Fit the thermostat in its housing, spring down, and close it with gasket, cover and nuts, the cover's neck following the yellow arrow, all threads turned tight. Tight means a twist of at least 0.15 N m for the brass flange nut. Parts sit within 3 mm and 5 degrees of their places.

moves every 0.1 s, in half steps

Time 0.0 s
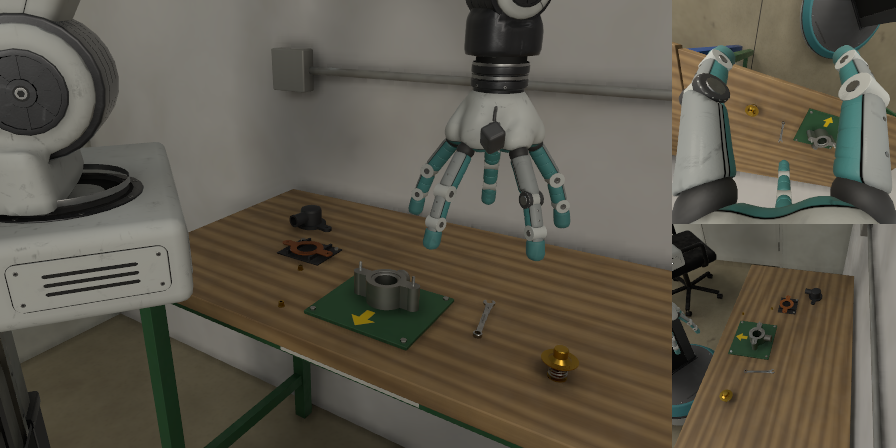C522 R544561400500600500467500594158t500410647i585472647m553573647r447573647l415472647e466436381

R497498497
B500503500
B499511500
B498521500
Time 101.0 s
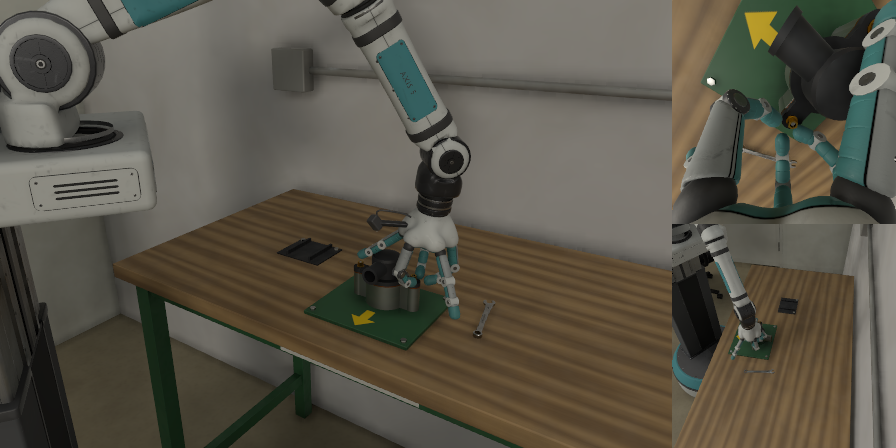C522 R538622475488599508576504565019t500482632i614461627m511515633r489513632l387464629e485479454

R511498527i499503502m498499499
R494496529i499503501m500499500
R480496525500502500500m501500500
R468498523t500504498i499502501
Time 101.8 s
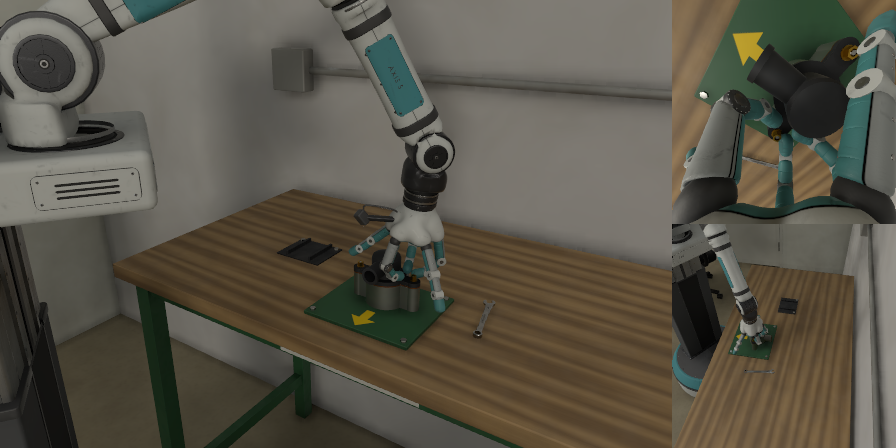C522 R532621478489599508577504564020t500483632i610465632m510514632r493518633l387464629e483476456

R504502467t500499501i504498496
R516504469r498496500
R524506478i501500499r494493500
R526506491r495494500
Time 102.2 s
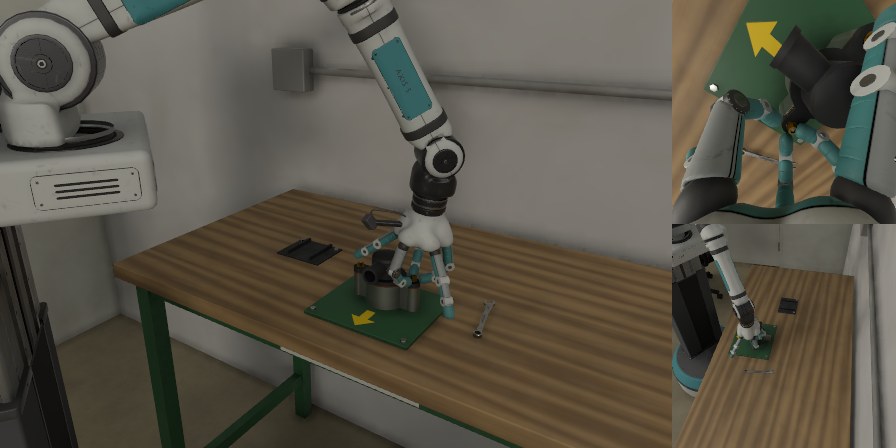C522 R536622474488599508577504564022t500482633i613464630m516514633r491515633l387464629e485477453

R525504508m495499499r497497500
R520502519i501499499m494499499r499499500
R511496527i502501499m498499500
R495498527
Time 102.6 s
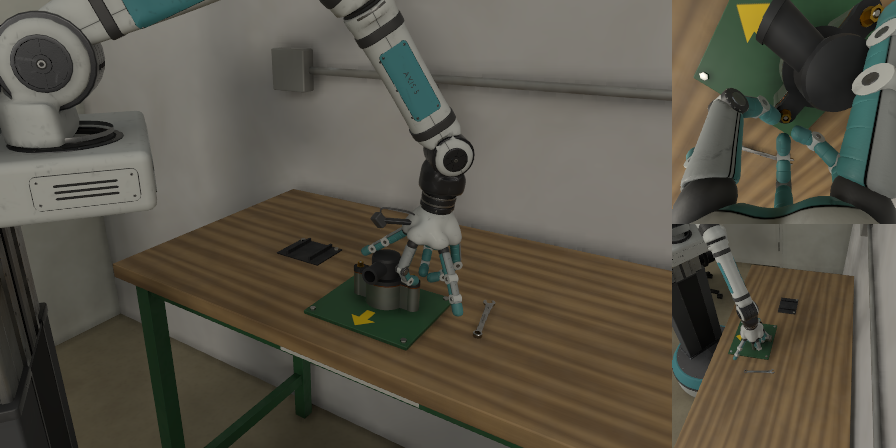C522 R539622477488599508576504564021t500478635i614462627m510514633r489514632l387464629e486480455

R480498527m501500500
R471496523t500506497i499501501
R471496504t500506497
R472496487
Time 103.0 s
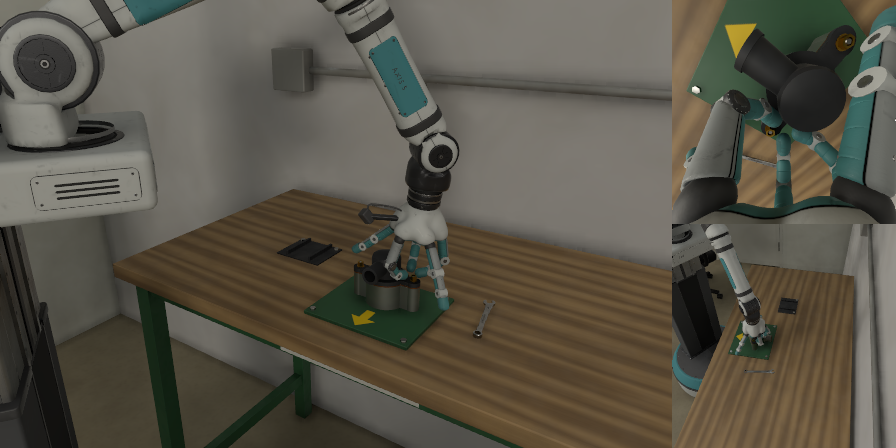C522 R533622480488599508577504564018t500483632i611464631m510514633r490514632l387464629e484477457

R481498473t500500499i502499498
R493498468t500499500
R504502467
R516504469i500500499r497496499
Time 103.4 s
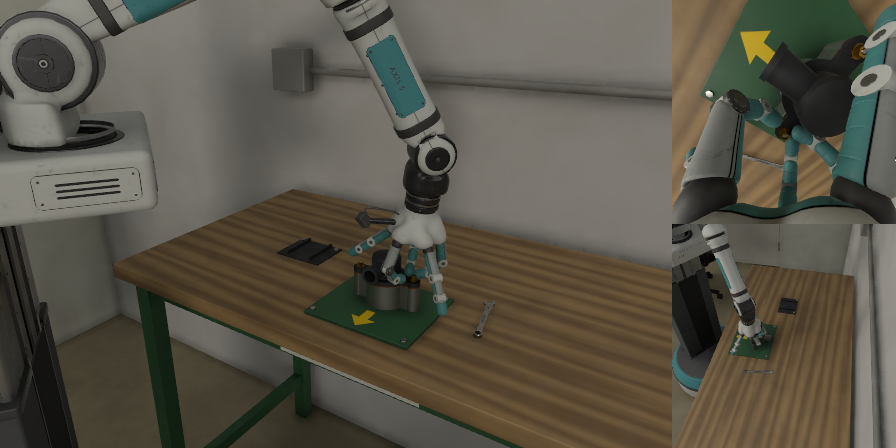C522 R533622476489599508576504564022t500483632i613463629m510514633r497522633l387464629e483476455

R524506478r493492499
R528504492
R526504506m495499499r497497499
R523502519i502500498m494499499r499499500
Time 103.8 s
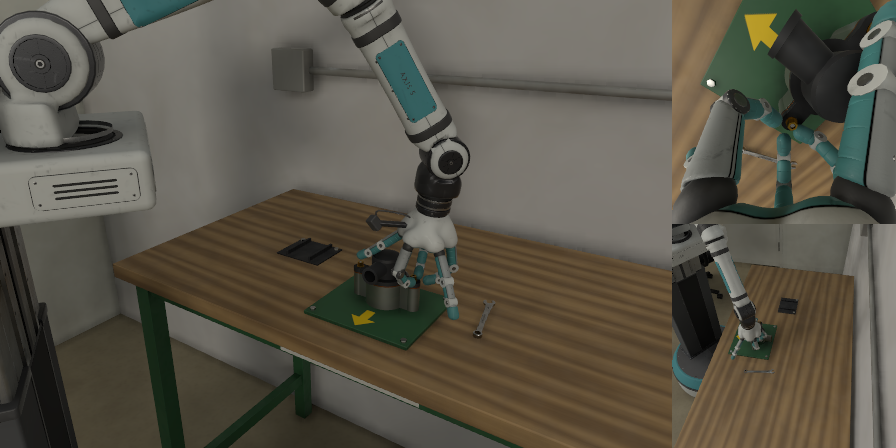C522 R537622475488599508576504565019t500483632i613460628m511515633r489514632l387464629e485479454

R514498527i499504502
R500498528m499500500
R482498524i499504502
R473498519i498503502m501500500
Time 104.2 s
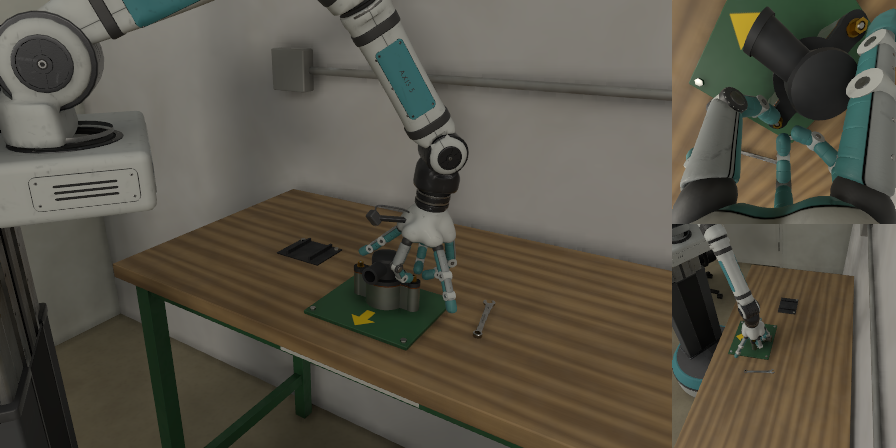C522 R536622480488599508576504564020t500480633i610465632m510514632r489514632l387464629e485479456

R472498505t500505499i504499496
R472498490i504498496
R479498475t500501500i503497497
R491498467t500499500i503498496
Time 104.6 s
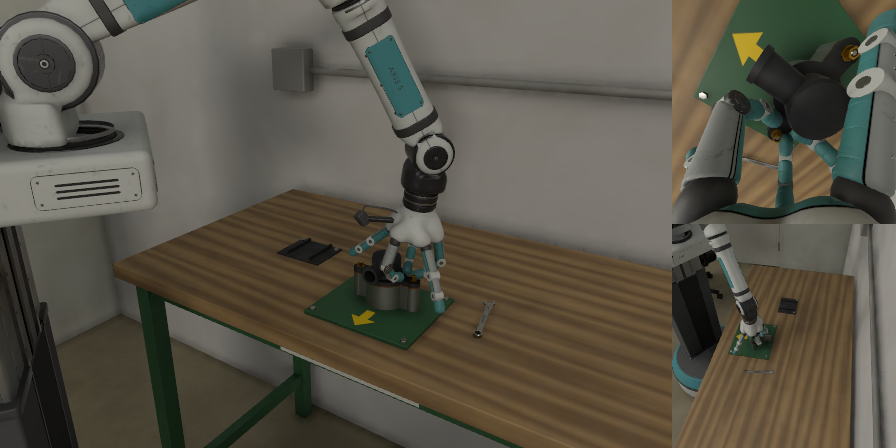C522 R532622478488599508577504564020t500483632i610464632m510514632r493518633l387464629e483476456

R505502465
R516504469i503499497
R524504478i502499498r491491499
R526504491r493491499
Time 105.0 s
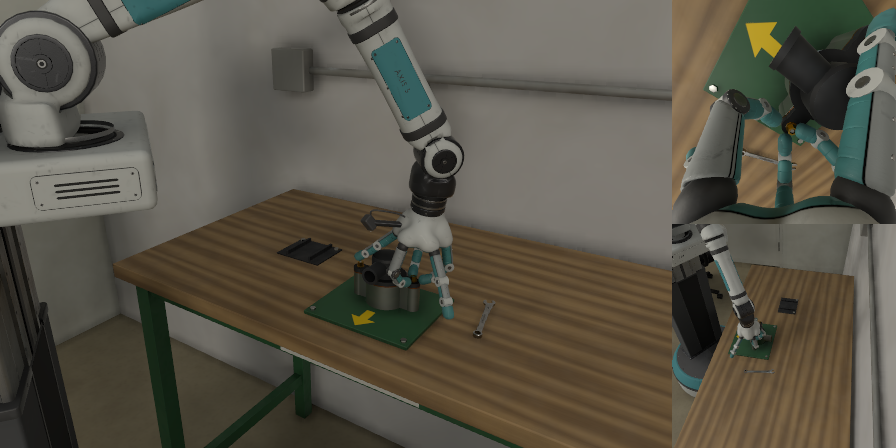C522 R535622474488599508576504564022t500482632i610464632m516514633r489514633l387464629e485477454

R512502507i504499496r498498499
R497500519i502500498m494499499r501500500
R492498516i499502501m495500499r501501500
Rm498500500
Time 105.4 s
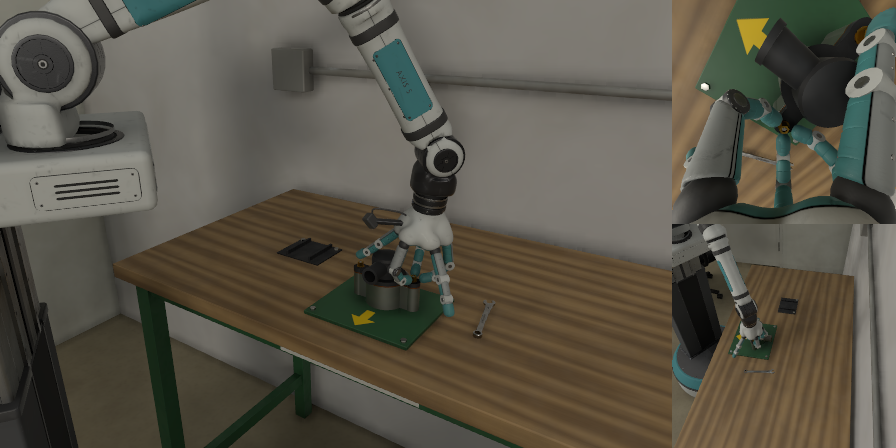C522 R536622477488599508577504564018t500482632i609464632m510514632r489513632l387464629e485478455

Ri503500497m500501500
Ri505499495r500501500
Ri506499494
Ri506499494
R501500498i506498494
R513500497i503499496
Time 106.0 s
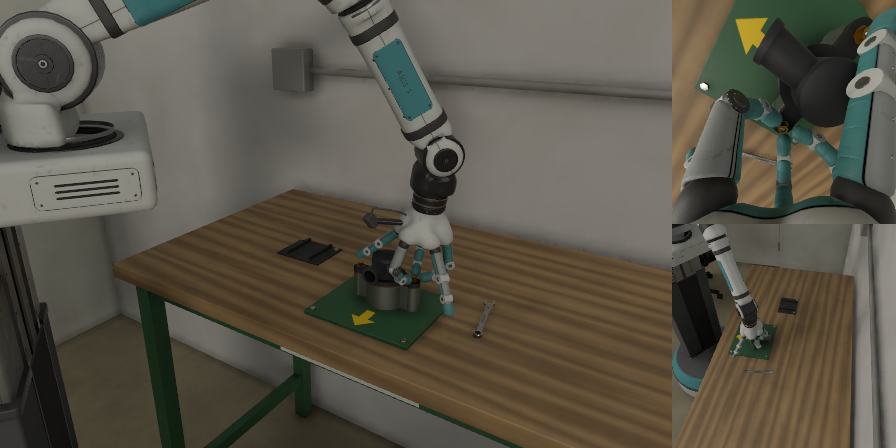C522 R536622477488599508577504564019t500482632i611464631m510514632r489514632l387464629e485478455

R524500496
R518498507
R504498517i498501502
R490498521t500504498
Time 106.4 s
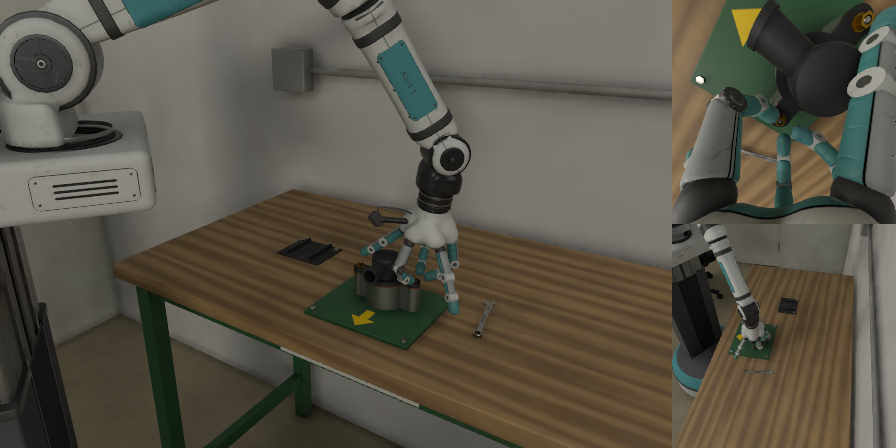C522 R538622479488599508577504564022t500478635i611464631m510514632r489514632l387464629e485480456

R482498519t500506497i498501501
R477496509t500507497i504499496
R474494497t500506497i504499496
R477496484t500501499i502499498
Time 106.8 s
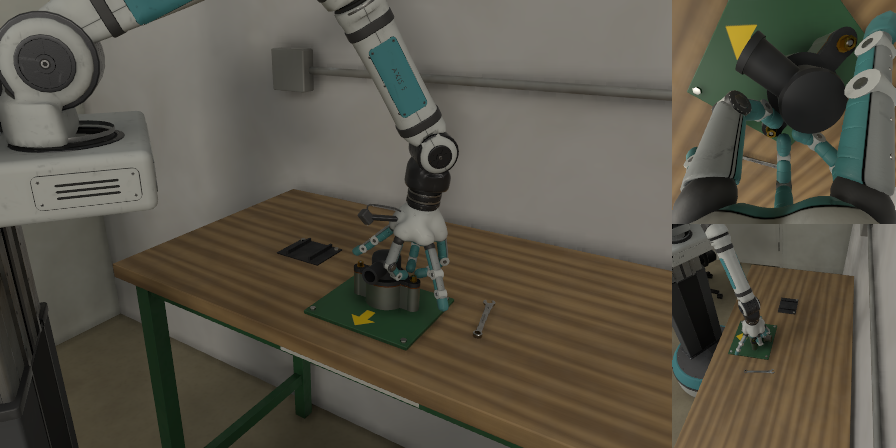C522 R533622480488599508577504564018t500485631i609465633m510514632r489514632l387464629e484477457

R484498476t500499501i502499498
R495500472t500498501
R502502470
R510504472i504499496r496494499
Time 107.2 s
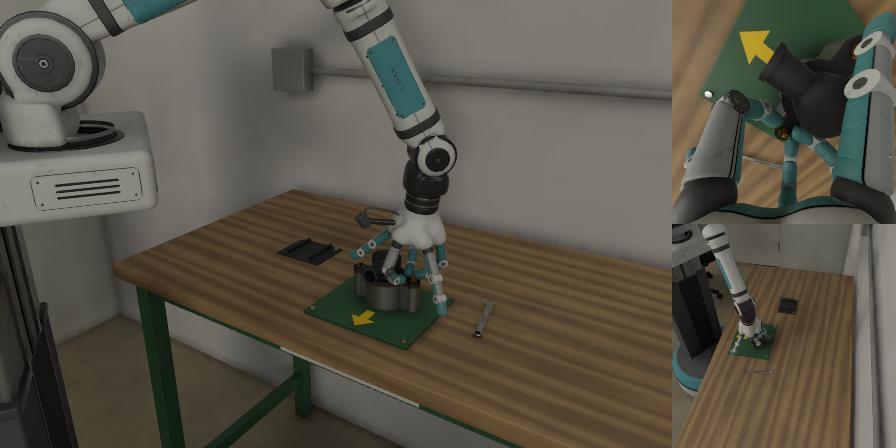C522 R533622476489599508576504564022t500483632i608465633m510514632r496522633l387464629e484476455

R518504476r492491499
R523504485r493490499
R525504498i505498495m496499500
R524504509m494498499r501500500
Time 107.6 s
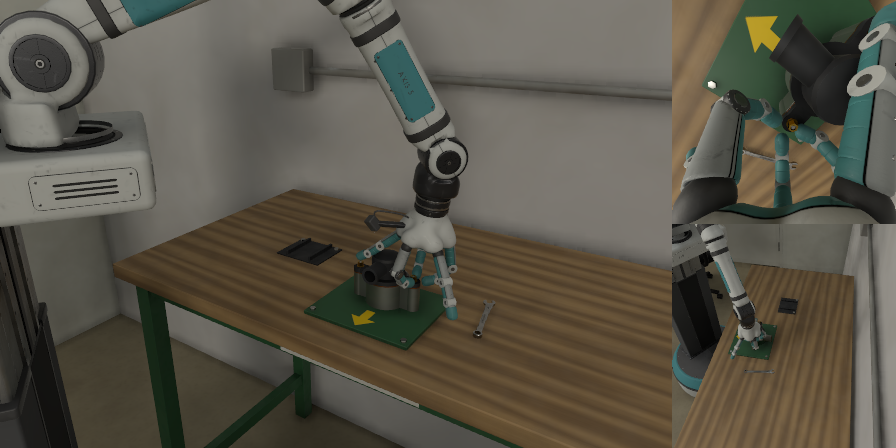C522 R537623475488599508576504565019t500483632i613461628m513515633r488512632l387464629e485479454

R520502517i503501497m494498499
R511498525i502503499m497500500
R498498524i502503499m500501500
R488498524i502503499
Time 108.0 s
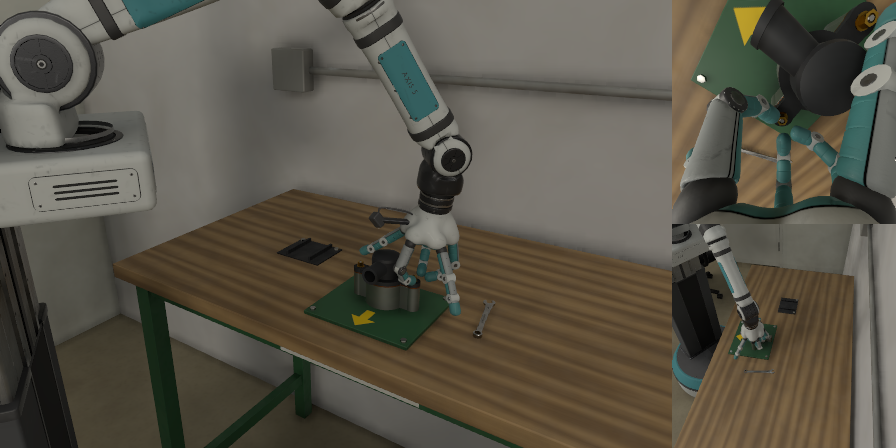C522 R538622478488599508576504565020t500478634i614463628m509514632r490513632l387464629e485480455

R479498522t500505498i500501500
R475496511r500501500
R474496497t500505497i500499500
R477496484t500501499
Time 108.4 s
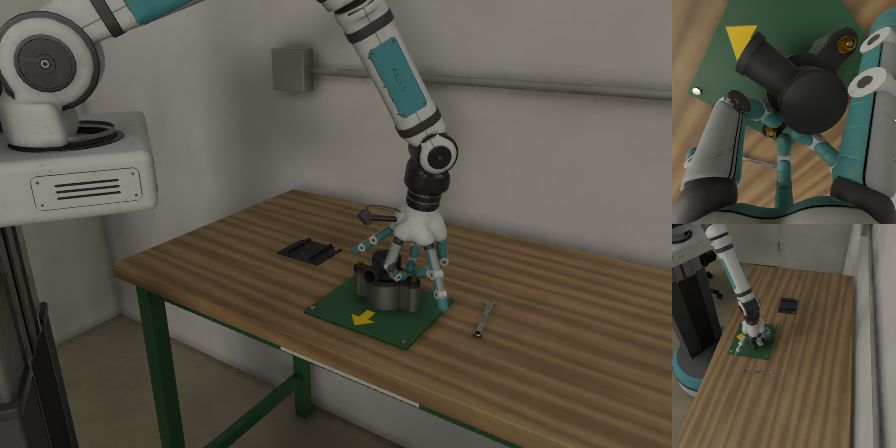C522 R534622481488599508577504564018t500483632i612465631m510514632r490514632l387464629e484477457

R484498476
R495500472t500499501i500499499
R504502470t500499501r498497500
R513504472i500500499
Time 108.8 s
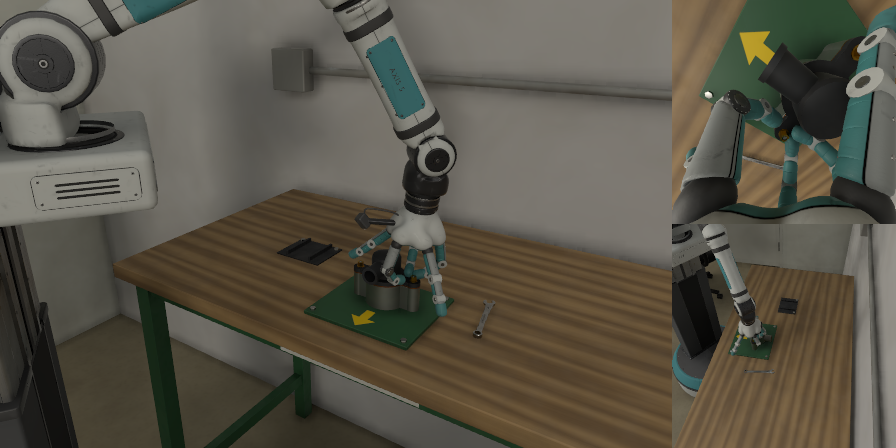C522 R533622476488599508576504564022t500483632i610464632m510514632r498522632l387464629e484476455

R521504475i502500498r491492500
R523504485i502500498r490489499
R523504498i503499497
R524504509i503499497m494498499r500499500
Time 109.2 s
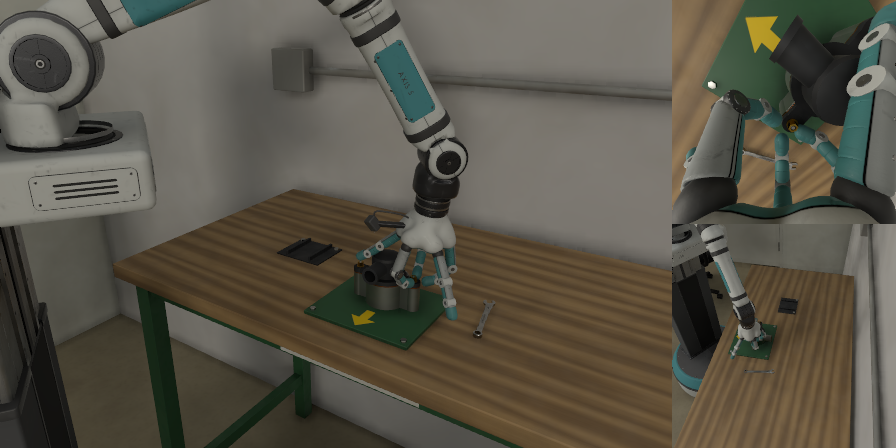C522 R536623474488599508576504565021t500483633i612462630m513516633r488512632l387464629e485479454

R520502517m495498499r502502500
R512498523i500504501
R499498526i500504501m500500501
R488498524i500504501m501500500
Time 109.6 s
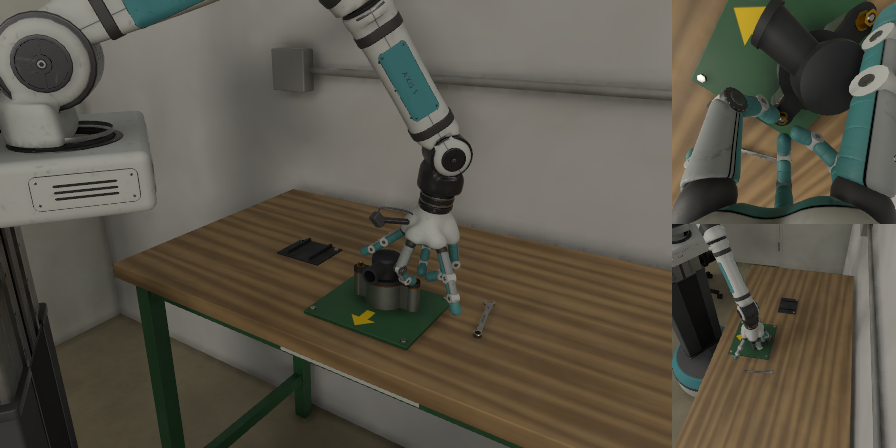C522 R538622478487599508576504565021t500478635i612464630m509514633r490514632l387464629e485480455

R479500522t500505497i500503501
R475498511t500506497i501500498
R474496497i502498497
R477496484t500501499
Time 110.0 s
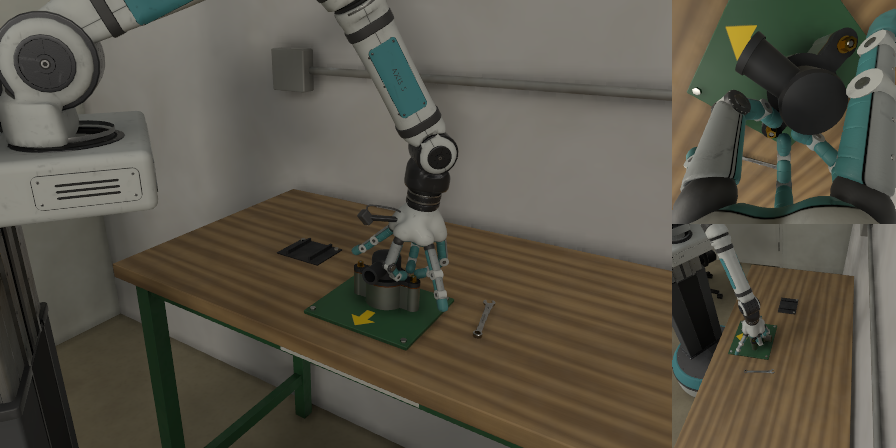C522 R533622480488599508577504564018t500484632i610465632m510514632r490514632l387464629e484477457

R484498476t500499500i502498498
R495498472t500499501i502499498
R503502471t500499501i503499497
R512504471r497495499
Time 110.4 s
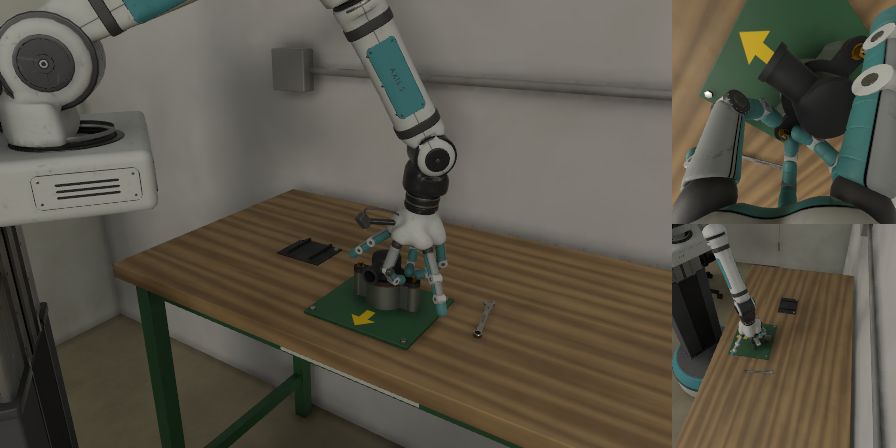C522 R532622477489599508576504564021t500483632i611464631m510514632r496522633l387464629e484476455

R518504476r494492499
R523504485r493490499
R523504498r496494500
R508502509m494499499r499499500
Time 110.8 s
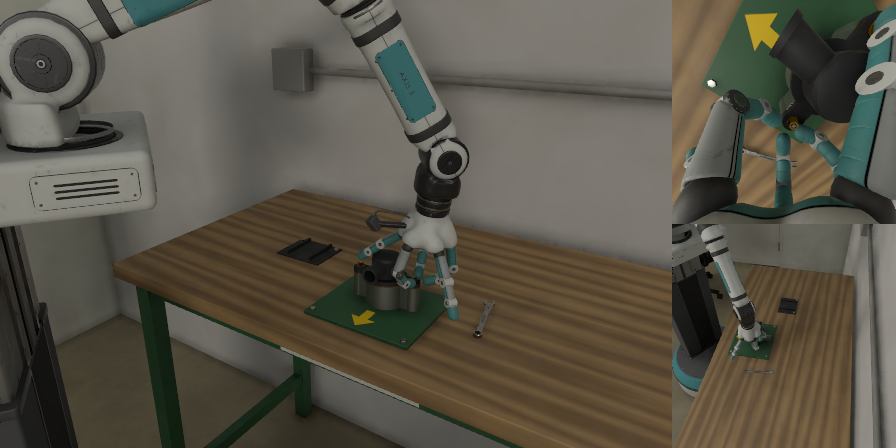C522 R537623475488599508577504564019t500483633i613463629m512515633r489512632l387464629e485479453

R489498519m495498498
R487496515r501502500
Rm499500500
R497498497500498500500m501500501
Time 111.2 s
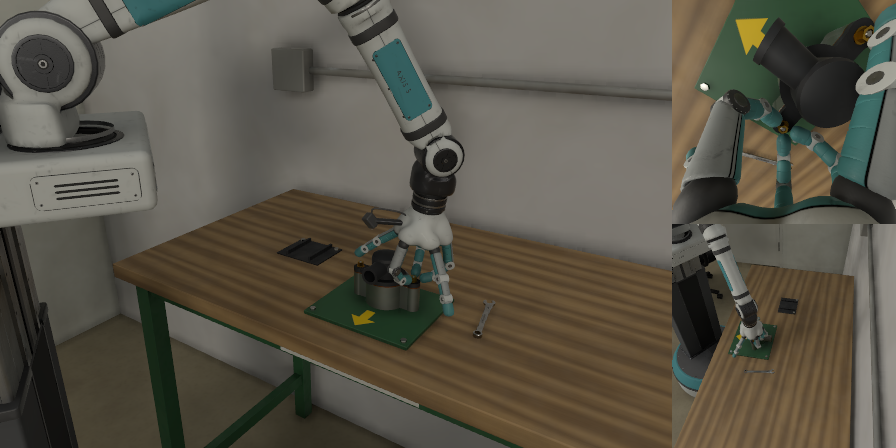C522 R536622477488599508577504564019t500483633i613463629m509514632r489515633l387464629e485478455

hold
hold
R498490499500502497500t500498500m502502500r500501500
R498480499498504496500t500495500m504505500r497504500
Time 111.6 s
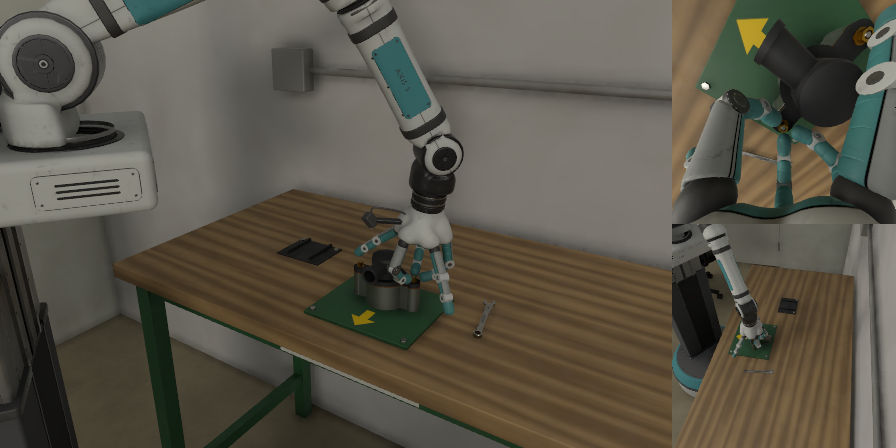C522 R536621477489599507577503564020t500481633i613463629m511514633r489515633l387464629e484477455

R503464497498512496500t500495500
R514456493497524497500
R536468485497542497500
R559488479497558497500
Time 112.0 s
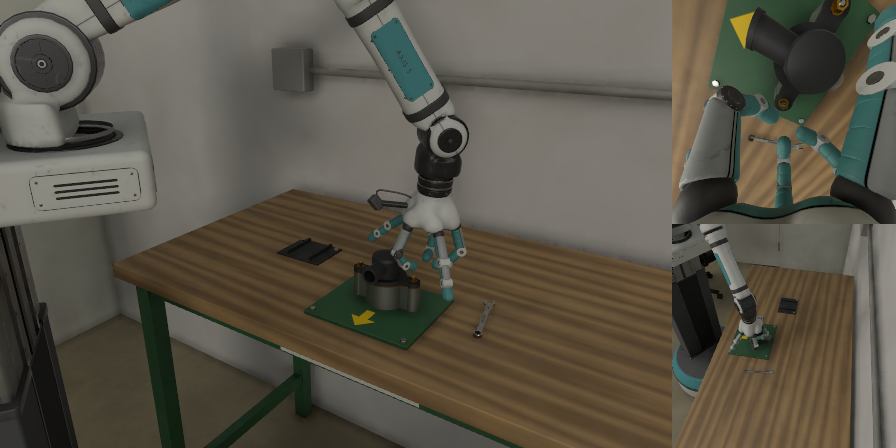C522 R541614475493600507590503544030t500477633i613463629m514518633r487519633l387464629e482473454

R569512474497570497500
R570528472495574496500
R566536474494576498500
R565540476496572499500
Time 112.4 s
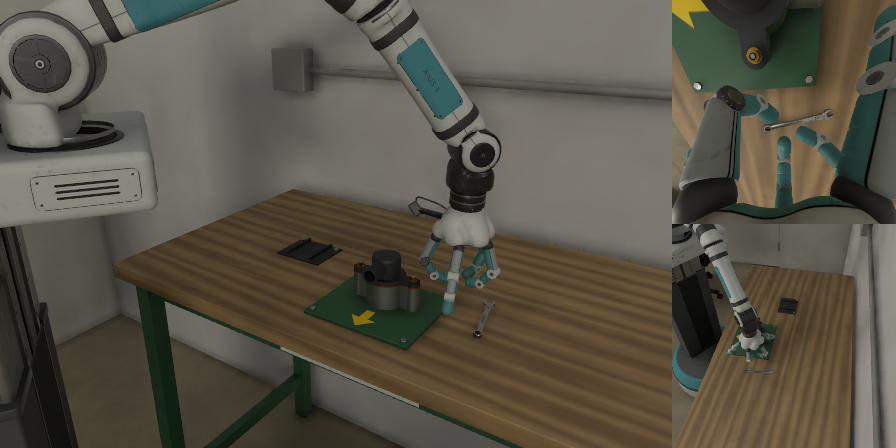C522 R556621470498600506600503490030t500477633i613463629m514518633r486519633l387464629e488483451

R558540478497560497500
R548540483496546499500
R533534489496528499500
R519528493496514499500
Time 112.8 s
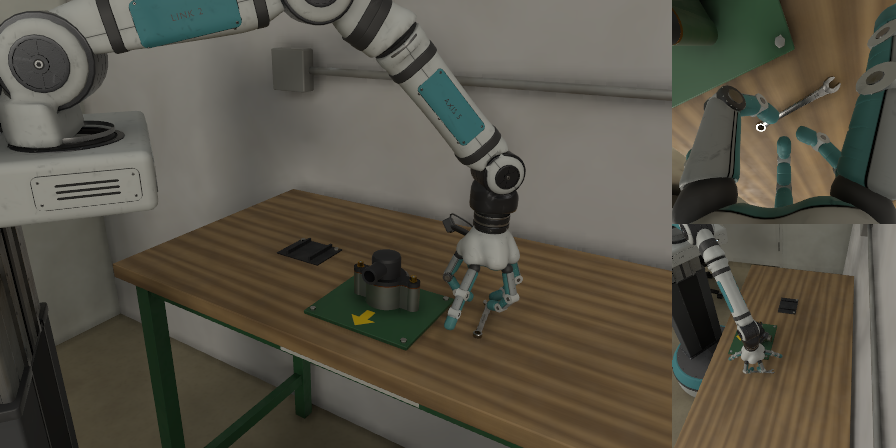C522 R565629467499600503593502463030t500477633i613463629m514519633r486519633l387464629e493496450

R507522495496506499500
R501518498496502499500
hold
R498500499498498499500
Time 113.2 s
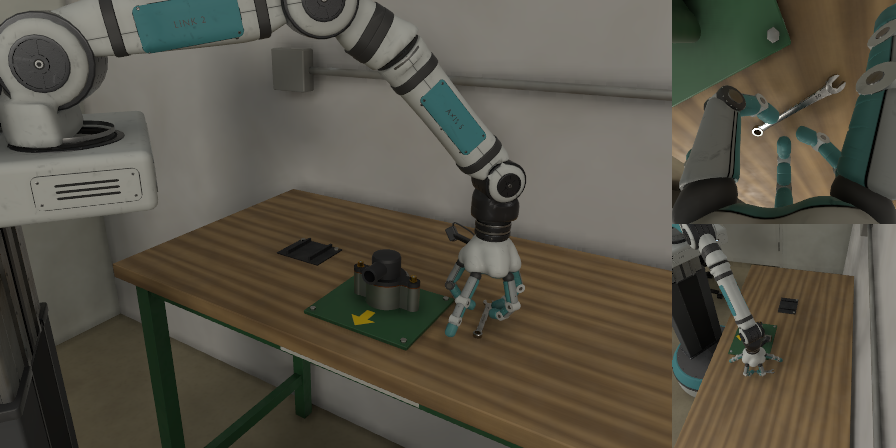C522 R567633467500600500592500460030t500477633i613463629m514519633r486519633l387464629e494500451

hold
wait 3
R498500499t500502500m499498500r501498500
R498502496t500501499m499499499r501499499
R498506496t500503498i497501503m498498498r502498498l503501503
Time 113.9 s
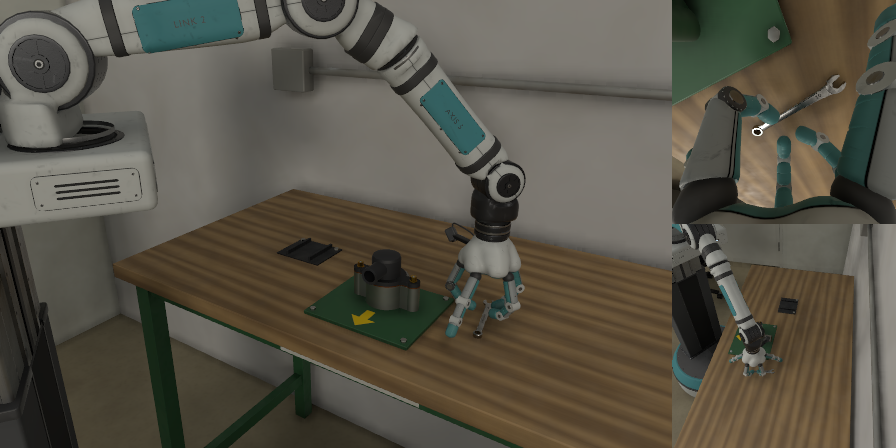C522 R567633467500600500592500461028t500478632i613463629m513518633r487518633l387464629e494500451

R498508496t500501500i500500501m499499500r501499500l500499500
R498510496l500499500
R498510499t500501499i498500501m499499499r501498499l502501502
R498510499t500503498i495502504m498498498r502497498l506502505
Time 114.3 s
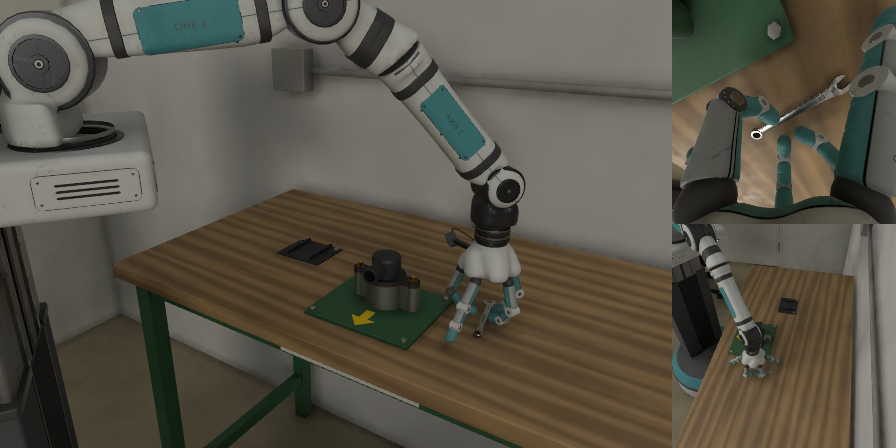C522 R567635466500600500592500461025t500480632i611464631m512517632r488517632l388463630e494502451

R498508499t500500501i502500498m500500501r500499500l499500499
R497508497t500501500i504499497m500499500r500499500l499500499
R498510499t500501500i502499498m499498500r501499500l504502503
R498510499t500500501i504498496m500500501r500501500l498500498
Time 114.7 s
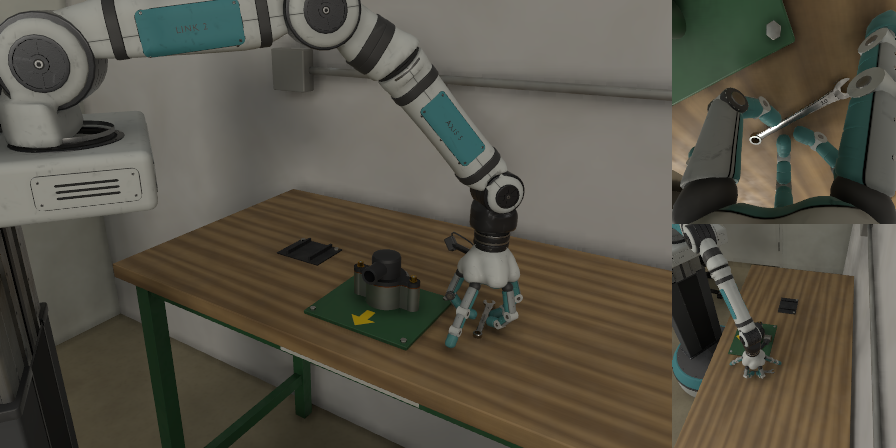C522 R567638466500600500592500461022t500481631i610465632m511515632r489515632l390464632e494504451

R498508499t500501500i502499498m499499500r501499500l499500500
R498506499t500500501i503499497m500501501r500501501l495498496
R498506499
R498504499
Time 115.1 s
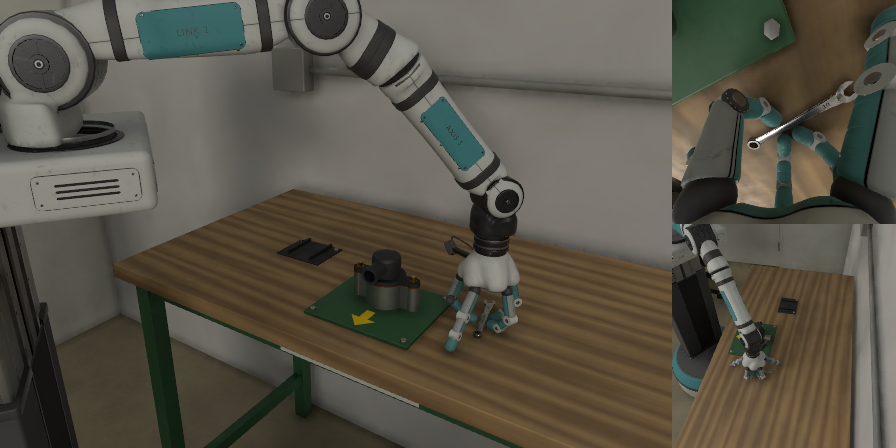C522 R567639466500600500592500461021t500482632i612464630m511515632r489515632l387463629e495506451

R498498499t500499501i501500499
Rr499501501
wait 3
Rm501501501
Rt500501501m500499501r500499501
R497500497t500504500m498496500r502496500
R497502497t500505500r503496500
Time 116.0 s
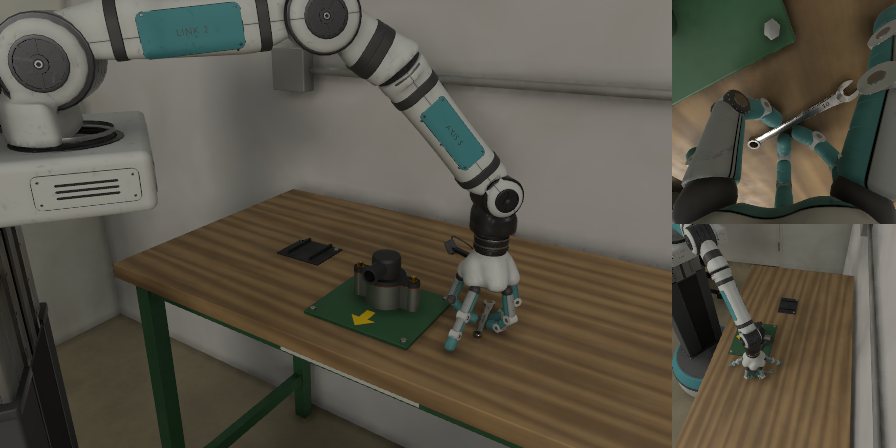C522 R567639466500600500592500461017t500484632i613464629m510513632r490514632l387463629e495506451

R498504499t500505500m497496500r503496500
Rt500504500m497496500r503496500
Rt500504501
Rt500500499m500500499r500500499
Rt500502498i497501503m499499498r501499498l502501502
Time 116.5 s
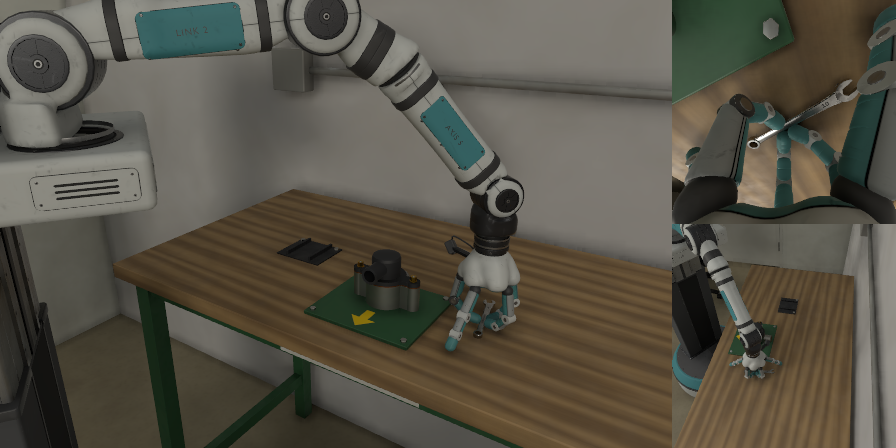C522 R567639466500600500592500461009t500488633i613464629m508511633r492510633l387463629e495506451

Ri494502505m499498498r501498498l506502505
Ri494502505l507502506
Ri494502505l506502505
Ri494502505l506502505
hold
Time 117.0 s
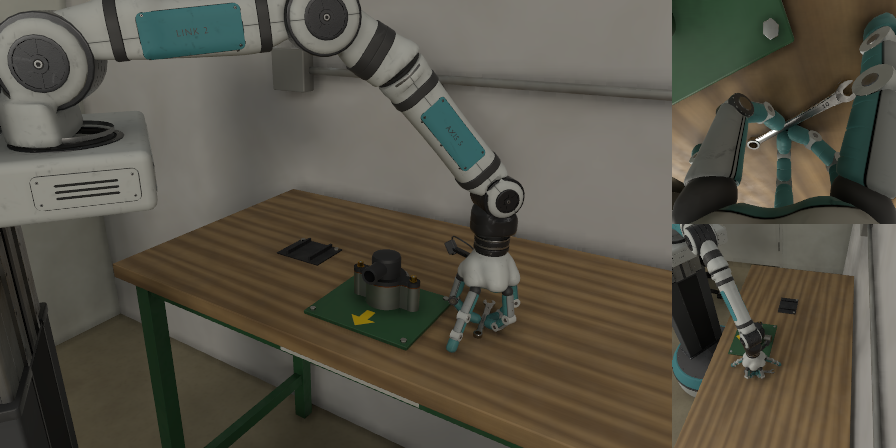C522 R567639466500600500592500461009t500488632i608465633m507510632r493510632l392465633e495506451

R498498499
R498492499t500502499i494502505l506502505
R497484497t500502499i494502505l506502505
R497466497500504500500i494502504m499498499l505502504
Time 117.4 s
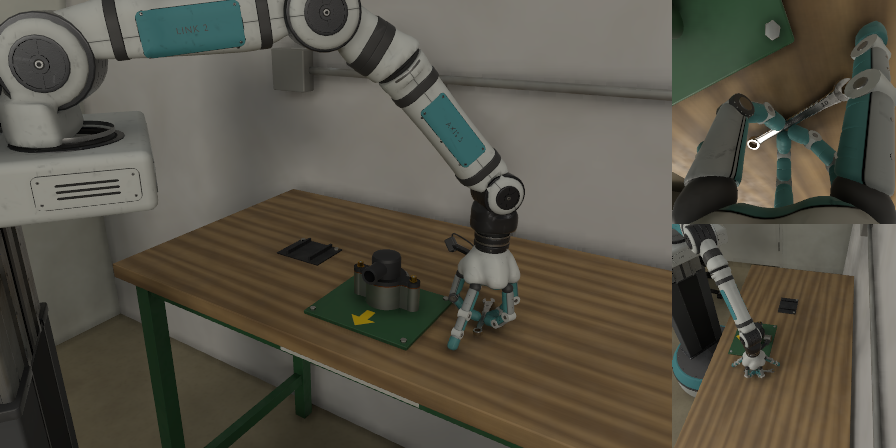C522 R567637466500600500592500460009t500488632i602467638m507510632r493510632l397467638e494505451

R496446499500508500500t500503498l502500501
R489426501500518500500i498501501
R476410506500528500500i496501502
R455406517500538500500i495501503l503501502
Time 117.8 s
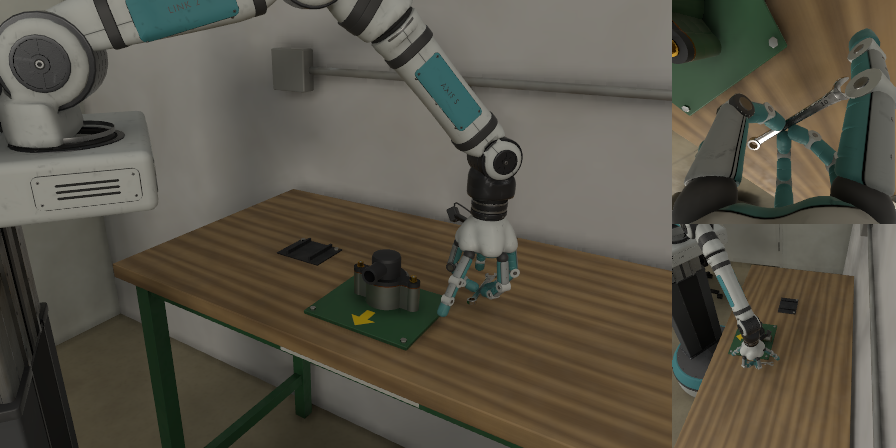C522 R564623467500600500586500449008t500488632i599468640m507510632r493510632l399467639e491491451

R429412526500546500500i495501503
R406432534500552500500
R394454539500558500500
R387476541500560503500
